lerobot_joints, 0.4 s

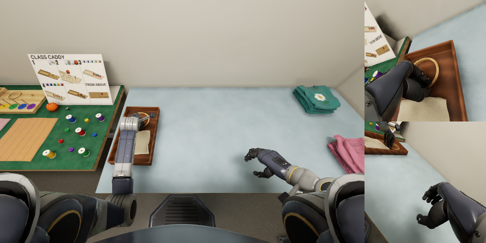R joints -7 -33 58 132 70 -84 -48, 265 -279 153, 13 16 -98, 92 35 17, 41, tips 15 19 124, 21 74 125, 4 75 125, -12 75 122, -28 77 109. L joints -4 11 7 87 -13 -60 27, 537 237 25, 8 -8 -99, -90 -43 -4, 3, tips 16 -33 125, 25 -52 126, 4 -51 124, -12 -55 122, -28 -49 109. Torso joints 641. Base. Head 0 55. Camera 104 0 691, 57 0 -82, 0 -100 0
{"right_j1.pos": -7.3, "right_j2.pos": -33.1, "right_j3.pos": 57.6, "right_j4.pos": 132.0, "right_j5.pos": 70.0, "right_j6.pos": -84.4, "right_j7.pos": -48.3, "right_grip.pos": 42, "right_thumb_x.pos": 15.4, "right_thumb_y.pos": 18.9, "right_thumb_z.pos": 124.0, "right_index_x.pos": 21.0, "right_index_y.pos": 74.3, "right_index_z.pos": 125.1, "right_middle_x.pos": 3.9, "right_middle_y.pos": 74.7, "right_middle_z.pos": 125.1, "right_ring_x.pos": -12.4, "right_ring_y.pos": 75.0, "right_ring_z.pos": 121.7, "right_little_x.pos": -28.0, "right_little_y.pos": 76.6, "right_little_z.pos": 109.5, "left_j1.pos": -4.5, "left_j2.pos": 10.9, "left_j3.pos": 6.8, "left_j4.pos": 87.4, "left_j5.pos": -12.9, "left_j6.pos": -60.1, "left_j7.pos": 27.5, "left_grip.pos": 3, "left_thumb_x.pos": 15.6, "left_thumb_y.pos": -33.1, "left_thumb_z.pos": 124.6, "left_index_x.pos": 24.5, "left_index_y.pos": -51.7, "left_index_z.pos": 126.1, "left_middle_x.pos": 4.1, "left_middle_y.pos": -51.3, "left_middle_z.pos": 123.9, "left_ring_x.pos": -12.4, "left_ring_y.pos": -55.1, "left_ring_z.pos": 121.7, "left_little_x.pos": -27.8, "left_little_y.pos": -48.8, "left_little_z.pos": 109.0, "t1.pos": 640.8, "forward.pos": 0.0, "left.pos": 0.0, "turn_left.pos": 0.0, "pan.pos": 0.0, "tilt.pos": 55.0}

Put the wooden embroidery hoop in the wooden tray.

{"right_j1.pos": -7.3, "right_j2.pos": -33.1, "right_j3.pos": 57.6, "right_j4.pos": 132.0, "right_j5.pos": 70.0, "right_j6.pos": -84.4, "right_j7.pos": -48.3, "right_grip.pos": 43, "right_thumb_x.pos": 15.3, "right_thumb_y.pos": 18.2, "right_thumb_z.pos": 123.9, "right_index_x.pos": 20.3, "right_index_y.pos": 74.9, "right_index_z.pos": 124.7, "right_middle_x.pos": 4.5, "right_middle_y.pos": 74.7, "right_middle_z.pos": 124.9, "right_ring_x.pos": -12.5, "right_ring_y.pos": 74.5, "right_ring_z.pos": 121.3, "right_little_x.pos": -28.1, "right_little_y.pos": 76.2, "right_little_z.pos": 109.2, "left_j1.pos": -4.5, "left_j2.pos": 10.9, "left_j3.pos": 6.8, "left_j4.pos": 87.4, "left_j5.pos": -12.9, "left_j6.pos": -60.1, "left_j7.pos": 27.5, "left_grip.pos": 18, "left_thumb_x.pos": 15.6, "left_thumb_y.pos": -25.8, "left_thumb_z.pos": 124.2, "left_index_x.pos": 21.9, "left_index_y.pos": -63.5, "left_index_z.pos": 126.5, "left_middle_x.pos": 4.1, "left_middle_y.pos": -61.2, "left_middle_z.pos": 124.4, "left_ring_x.pos": -12.4, "left_ring_y.pos": -62.3, "left_ring_z.pos": 121.4, "left_little_x.pos": -28.3, "left_little_y.pos": -60.2, "left_little_z.pos": 108.9, "t1.pos": 640.8, "forward.pos": 0.0, "left.pos": 0.1, "turn_left.pos": 0.0, "pan.pos": 0.0, "tilt.pos": 55.0}
